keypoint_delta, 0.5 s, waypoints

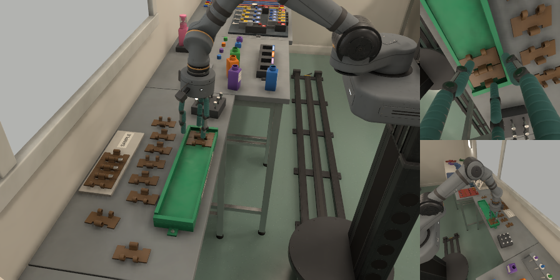R -44 655 958, -6 100 1, -97 -6 -22, 59. Base. Camera 721, 0 59 81, 100 0 0

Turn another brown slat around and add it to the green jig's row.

R417504583501498441519503557 B500500500
